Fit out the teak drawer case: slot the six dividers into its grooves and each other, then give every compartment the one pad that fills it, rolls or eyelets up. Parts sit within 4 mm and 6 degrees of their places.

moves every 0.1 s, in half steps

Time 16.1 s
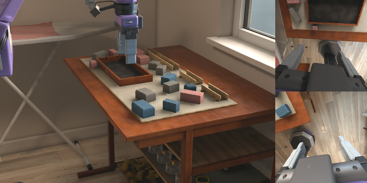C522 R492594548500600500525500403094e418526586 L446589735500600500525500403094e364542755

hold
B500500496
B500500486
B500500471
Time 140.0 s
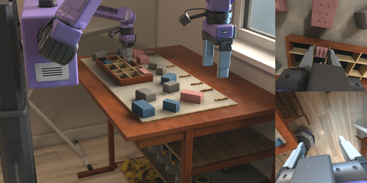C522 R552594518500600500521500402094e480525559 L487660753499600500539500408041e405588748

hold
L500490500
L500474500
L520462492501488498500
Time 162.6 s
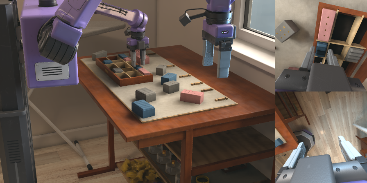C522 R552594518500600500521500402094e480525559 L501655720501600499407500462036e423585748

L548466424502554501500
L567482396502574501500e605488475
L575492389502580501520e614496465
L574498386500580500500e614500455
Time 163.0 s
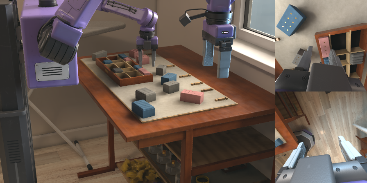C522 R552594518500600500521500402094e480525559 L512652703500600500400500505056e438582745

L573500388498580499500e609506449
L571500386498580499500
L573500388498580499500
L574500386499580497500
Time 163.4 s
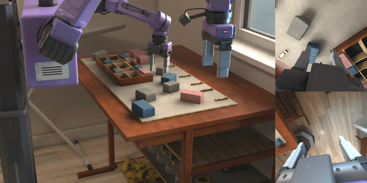C522 R552594518500600500521500402094e480525559 L525652683499600500414499552056e458583734

L572502392499578497500e586518421
L559508412499564497500e568520433
L540512438499546497500e546522447
L522512469499524497500e521514473
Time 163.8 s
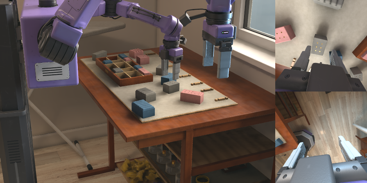C522 R552594518500600500521500402094e480525559 L535653668500600500439500579056e471586722

L508506488
hold
L500500500500500500500
hold
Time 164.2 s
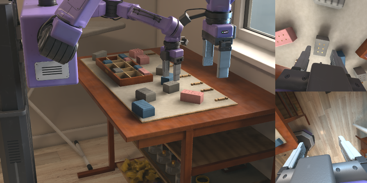C522 R552594518500600500521500402094e480525559 L535654667500600500441500581056e472587720

hold
L502520501
L502538501
L499546502
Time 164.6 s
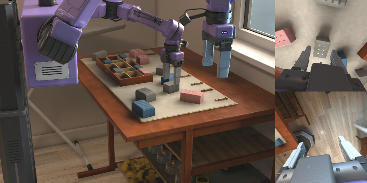C522 R552594518500600500521500402094e480525559 L536658667500600500441500580056e472588720

L500534500
L500518500
hold
hold
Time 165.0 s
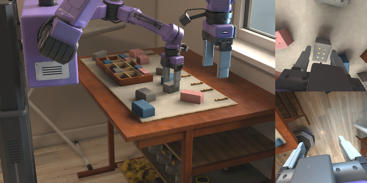C522 R552594518500600500521500402094e480525559 L536661667500600500441500581056e472590719

L499500502500500500476
hold
hold
hold
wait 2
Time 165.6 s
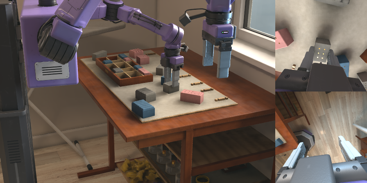C522 R552594518500600500521500402094e480525559 L536661667500600500441500581039e472590719

L500480500500500500490
L496460502500498500490e493484510
L482434519500492500490e481470528
L462424541500482500500e459464549
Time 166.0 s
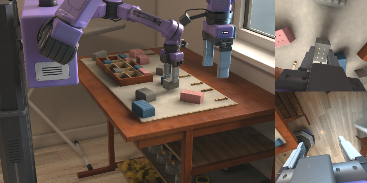C522 R552594518500600500521500402094e480525559 L535656668500600500440500580038e471587721

L439432570500472500500e434462571
L422454587500462500500e415472580
L414478599499458502500
L411492601501456503500
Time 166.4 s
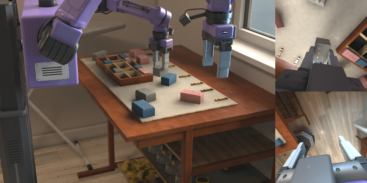C522 R552594518500600500521500402094e480525559 L523646681501600500425501566038e457582734

L409498603501456503500
L408500602501456503500
L409500603499456502500
L409502603501456503500
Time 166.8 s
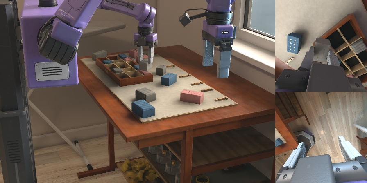C522 R552594518500600500521500402094e480525559 L507646699501600500410501544038e437581745

L409502603501454503500
L409500603501454503500
L409500603499456502500
L409500603502456501500
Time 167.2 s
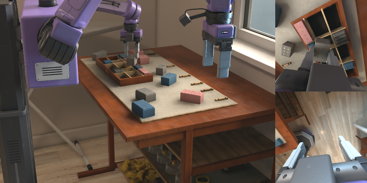C522 R552594518500600500521500402094e480525559 L491646717501600499402501518038e413584749

L409502603502456501500
L409502603501456503500e381524478
L409502603499456502500e390518470
L409502603501456503500
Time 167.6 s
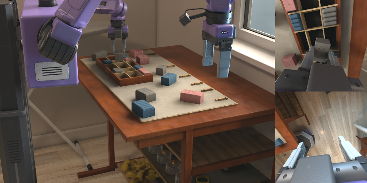C522 R552594518500600500521500402094e480525559 L475646735501600499400501491038e392589745

L409500603502456501500
L413502598502458501500
L431508579502466501500
L454514553500476500500
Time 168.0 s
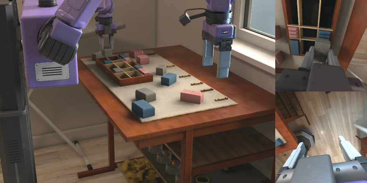C522 R552594518500600500521500402094e480525559 L460646752501600499406500466038e377591738

L476512527
hold
hold
L500500500
hold
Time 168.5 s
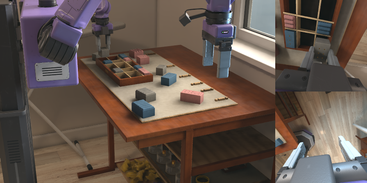C522 R552594518500600500521500402094e480525559 L457648755501600499408500461038e375592737

L500502500
L500514500
L500528500
L500536500
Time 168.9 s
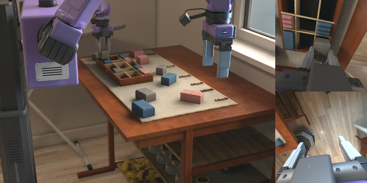C522 R552594518500600500521500402094e480525559 L457651755500600499408500461038e375592737

L500538500
L500538500
L500540500
L500532500
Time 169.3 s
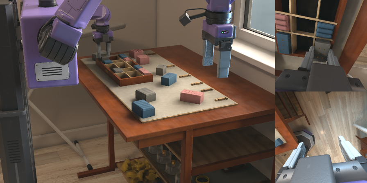C522 R552594518500600500521500402094e480525559 L457658755500600499408500461038e375593737

L501520498
L501508498
hold
hold
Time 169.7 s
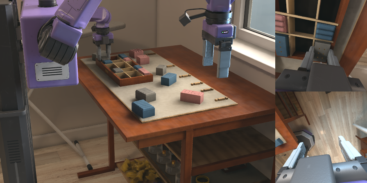C522 R552594518500600500521500402094e480525559 L457660755501600500408500461038e376593738

L500500500500500500510
L500500500500498500509
hold
hold
L500496500
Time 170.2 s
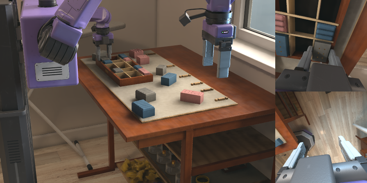C522 R552594518500600500521500402094e480525559 L457660755501600500408500461047e376593738

L499480502500502500500
L497464508500508500500
L491458528500530500500
L486464551500554500500
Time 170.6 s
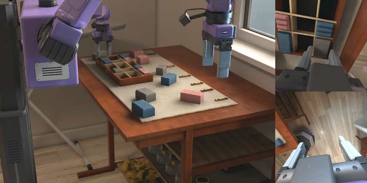C522 R552594518500600500521500402094e480525559 L457655757501600500406500466047e375593737

L482478568500572500500
L480490574502578501497
L480498574502578501500
L479500573502578501500
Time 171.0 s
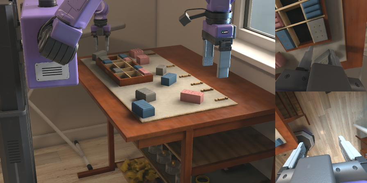C522 R552594518500600500521500402094e480525559 L453652769500600499401500511044e376594737

L480500571500578500500
L481502567501576498500
L484508555503560499500
L490512539503542499500
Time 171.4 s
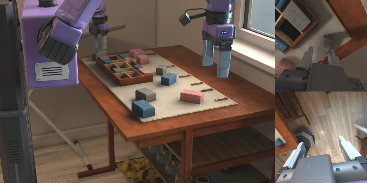C522 R552594518500600500521500402094e480525559 L450653781500600499415500553044e378596738

L495510521503522499500
hold
L499500502500502500500
hold
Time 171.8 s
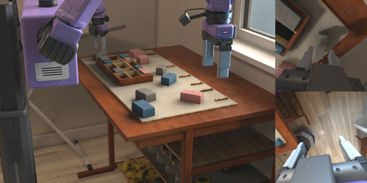C522 R552594518500600500521500402094e480525559 L449654784500600500421500562044e378597739

hold
L500520500
L500538500e501512498
L500544500
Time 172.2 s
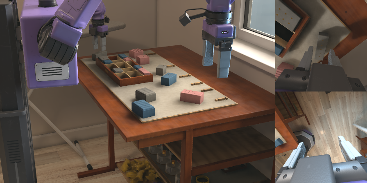C522 R552594518500600500521500402094e480525559 L449657784500600500421500561044e379597739

L500532500
L500518500
hold
hold
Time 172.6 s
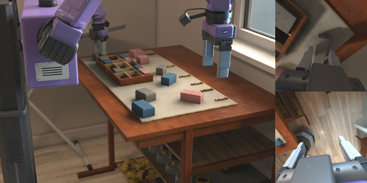C522 R552594518500600500521500402094e480525559 L449661784500600500421500561044e379598739

L500498500500502500476
hold
hold
hold
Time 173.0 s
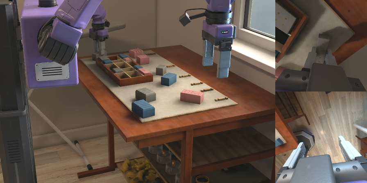C522 R552594518500600500521500402094e480525559 L449661784500600500422500562027e379598739

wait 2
L499478497500498500490
L505456493500496500500
L525432471500482500500
L549426447500466500500
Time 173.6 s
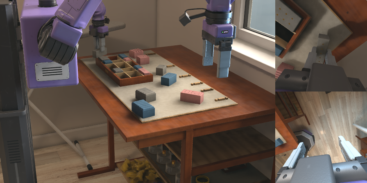C522 R552594518500600500521500402094e480525559 L450655783500600500419500559027e379597739

L575438420500450500500
L588458405499440502500
L595480398499434502500
L596492396497432501500
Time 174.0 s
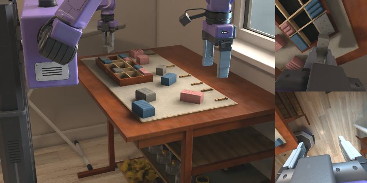C522 R552594518500600500521500402094e480525559 L465646768500600500404499529027e385592742

L596498396498432499500
L595498398498432499500
L593500397498432499500
L591500400498434499500
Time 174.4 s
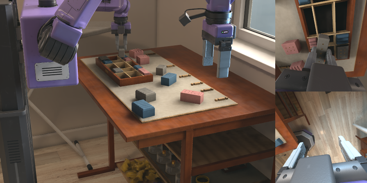C522 R552594518500600500521500402094e480525559 L482646749500600500401500488027e398588747

L574508418498446499500
L554514443500462500500
L528514471500480500500
hold
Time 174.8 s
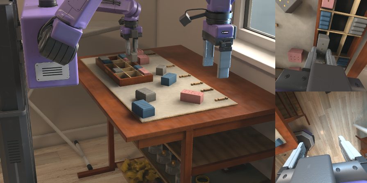C522 R552594518500600500521500402094e480525559 L493648737500600500407499462027e410585749

hold
hold
hold
L500512500
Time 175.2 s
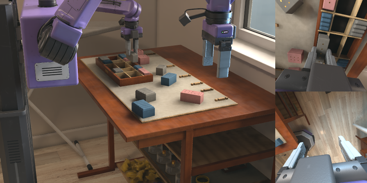C522 R552594518500600500521500402094e480525559 L493648737500600500408500461027e410585749

L500526500
L500538500498500499500
L500538500
L500540500
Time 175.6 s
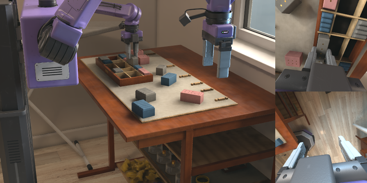C522 R552594518500600500521500402094e480525559 L493654737500600499408500461027e411586749

L500540500
L500532500
L500520500
hold
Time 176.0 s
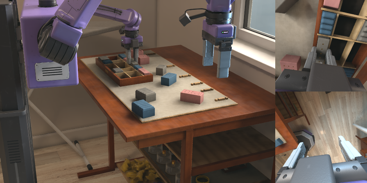C522 R552594518500600500521500402094e480525559 L493660737500600499408500461027e412586749

hold
hold
L500500500500500500510
L500500500500500500509
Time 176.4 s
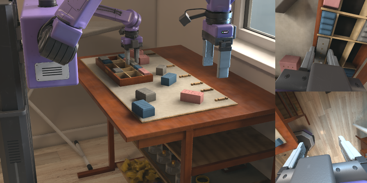C522 R552594518500600500521500402094e480525559 L493660737500600499408500461037e412586749

hold
hold
L500496500
L500482500
L502466494500498500500
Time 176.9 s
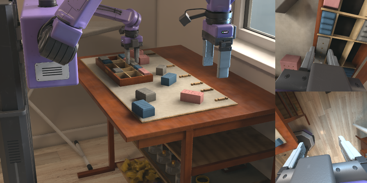C522 R552594518500600500521500402094e480525559 L493658737501600499408500461036e411586749

L519458465500492500500
L543462430500486500500
L565474399502480501500
L573488385502476501520
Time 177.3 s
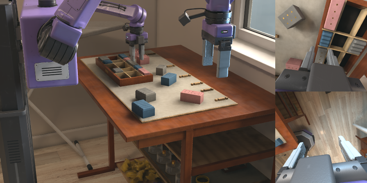C522 R552594518500600500521500402094e480525559 L501652725500600500412500453036e419584749

L576496380500476500500
L574500379500476500500e615482470
L574500379498476499500e618486460
L573500378498474499500e613490452
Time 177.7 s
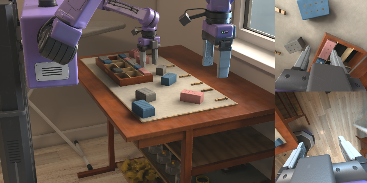C522 R552594518500600500521500402094e480525559 L514652704500600500420500440056e440580744

L575500377498474499500
L575500377500476500500
L577500378500476500500e606490420
L576500380498476499500e600494411
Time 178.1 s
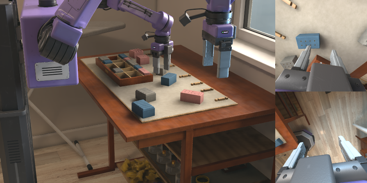C522 R552594518500600500521500402094e480525559 L528652682500600500430500429056e460578732

L574500379498476499500e589498406
L576500380498476499500e583502397
L577500378498476499500e580508385
L577500378499474497500e570510378
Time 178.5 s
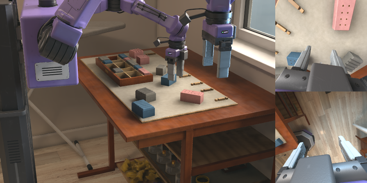C522 R552594518500600500521500402094e480525559 L541652661499600500441499419056e476578714

L576500380499476497500e560516371
L570500388499476497500e548522370
L554506411498482499500
L538512441498488499500
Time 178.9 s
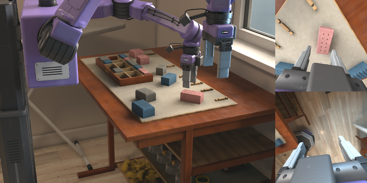C522 R552594518500600500521500402094e480525559 L553653642499600500453500412056e485581691

L519512472
hold
L503502499
L502500501501500498500
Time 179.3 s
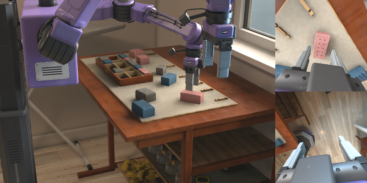C522 R552594518500600500521500402094e480525559 L554654640500600500454500411056e486583686

hold
hold
L499520502
L501538503
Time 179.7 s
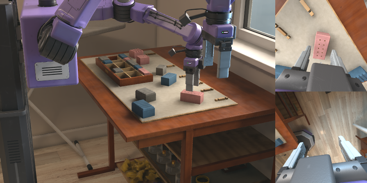C522 R552594518500600500521500402094e480525559 L554656640500600500454500411056e486583685

L499546502
L503532499
L500518500
L500506500
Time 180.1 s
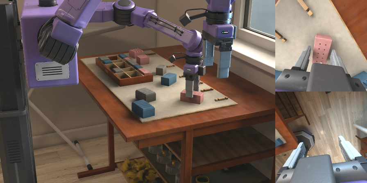C522 R552594518500600500521500402094e480525559 L555661640500600500454500411056e486586684

hold
L500500500500500500476
hold
hold
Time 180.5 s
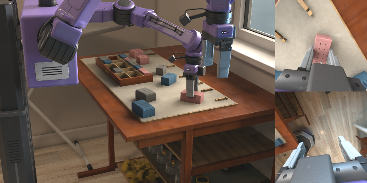C522 R552594518500600500521500402094e480525559 L555661640500600500454500411039e486586684

hold
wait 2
L500480500500500500490
L495460504
L477434523500504500500e490460554
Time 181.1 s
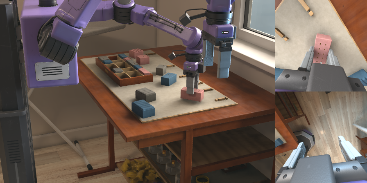C522 R552594518500600500521500402094e480525559 L554657640500600500454500411038e486584685

L453426547500510500500
L430434573500516500500
L416452590499520502500
L406476598501522503500e438472628
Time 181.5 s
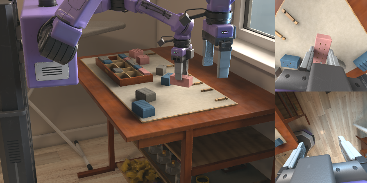C522 R552594518500600500521500402094e480525559 L542647652501600500446500416038e481575703

L403488601501522503500e430486622
L402496600501522503500e424498613
L403498601501522503500e414498606
L402500600501524503500e408504597
